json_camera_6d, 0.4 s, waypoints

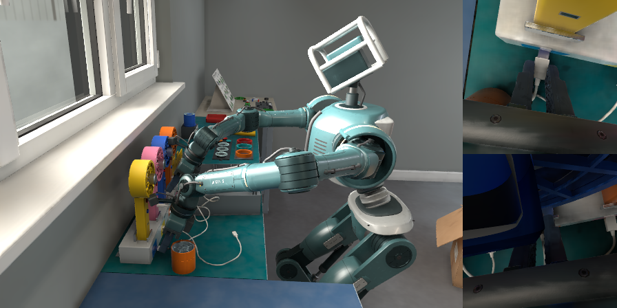R -201 109 1217, -58 75 30, 5 -34 94, 11. L -189 258 1040, -43 84 33, 5 -34 94, 15. Base. Camera 631, 2 -94 -34
{"right": {"position": [-0.201, 0.109, 1.217], "rotation": [-0.812, -0.561, -0.164, 0.046, -0.341, 0.939], "gripper": 0.011}, "left": {"position": [-0.189, 0.258, 1.040], "rotation": [-0.903, -0.417, -0.107, 0.047, -0.342, 0.938], "gripper": 0.015}, "base": [0.000, 0.000, 0.000]}

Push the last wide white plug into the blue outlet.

{"right": {"position": [-0.198, 0.109, 1.217], "rotation": [-0.817, -0.553, -0.163, 0.045, -0.344, 0.938], "gripper": 0.000}, "left": {"position": [-0.202, 0.257, 1.041], "rotation": [-0.904, -0.417, -0.096, 0.062, -0.347, 0.936], "gripper": 0.000}, "base": [0.000, 0.000, 0.000]}
